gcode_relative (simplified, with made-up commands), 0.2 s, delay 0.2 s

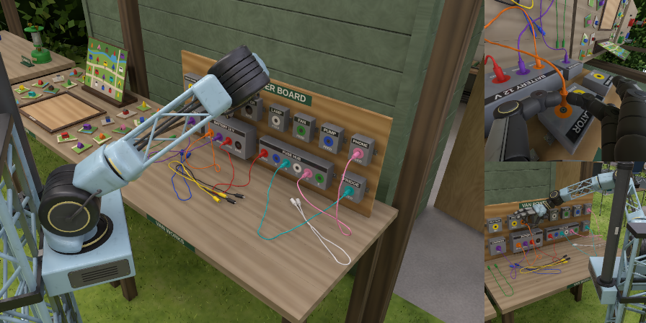R 602 595 267, -17 76 -63, -31 56 77, 7, tips 0 -18 158, 30 94 176, 0 12 161, -30 95 176. Base. Camera 178 -888 985, 29 79 -54, 94 -34 1

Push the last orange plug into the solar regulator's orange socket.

G91 G1 X3.1 Y3.1 Z-0.6 A0.2 B-0.1 C0.2 S0.0
